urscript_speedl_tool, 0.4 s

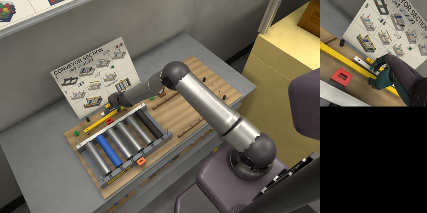R -250 1068 705, -4 100 4, -65 -6 76, 23, tips 15 28 124, 24 66 126, 7 66 125, -10 41 66, -21 39 60. Base. Camera 1130, -1 83 56, 100 1 0

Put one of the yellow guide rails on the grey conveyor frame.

speedl(in_tool([0.000, -0.001, 0.046, 0.00, 0.00, 0.00]), a=5)
rq_move(193)
set_thumb([0.000, 0.000, 0.000])
set_index([0.000, 0.000, 0.000])
set_middle([0.000, 0.000, 0.000])
set_ring([0.000, 0.000, 0.000])
set_little([0.000, 0.000, 0.000])
set_base([0.000, 0.000, 0.000])
